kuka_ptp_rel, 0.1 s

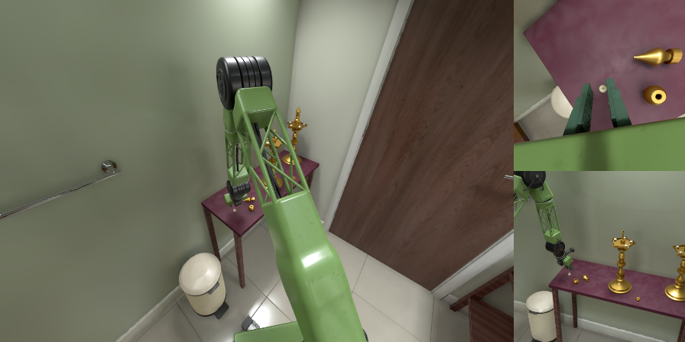R joints -16 43 128 -4 -18 1, 765 206 753, 43 14 -89, 32 -95 0, 24. Torso joints 566. Base. Head -9 35. Camera 27 181 1504, 81 -12 -58, -15 -99 0

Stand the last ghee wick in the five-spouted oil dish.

PTP_REL {A1 -0.01, A2 0.25, A3 -0.03, A4 0.07, A5 -0.21, A6 -0.06}
